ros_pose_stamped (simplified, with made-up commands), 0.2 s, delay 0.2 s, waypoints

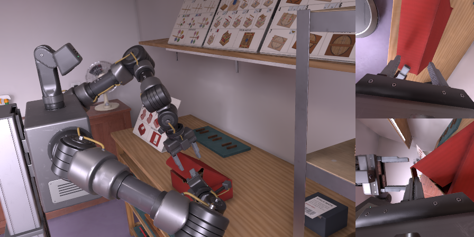R 475 -101 149, 16 97 16, 51 6 -86, 2. L 478 -64 183, 34 4 -94, 94 9 34, 72. Base. Camera 38 -1128 720, 34 89 -30, 92 -38 -9
right_pose: {position: {x: 0.4752, y: -0.1007, z: 0.1491}, orientation: {x: -0.637, y: -0.114, z: -0.257, w: 0.718}}
right_gripper: {position: 0.0024}
left_pose: {position: {x: 0.4778, y: -0.0645, z: 0.1835}, orientation: {x: 0.661, y: 0.730, z: 0.132, w: 0.113}}
left_gripper: {position: 0.0718}
base: {forward: 0.0000, left: 0.0000, turn_left: 0.000}

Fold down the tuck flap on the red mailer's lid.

right_pose: {position: {x: 0.4737, y: -0.1016, z: 0.1524}, orientation: {x: -0.648, y: -0.090, z: -0.234, w: 0.719}}
right_gripper: {position: 0.0324}
left_pose: {position: {x: 0.4786, y: -0.0633, z: 0.1799}, orientation: {x: 0.661, y: 0.730, z: 0.132, w: 0.115}}
base: {forward: 0.0000, left: 0.0000, turn_left: 0.001}
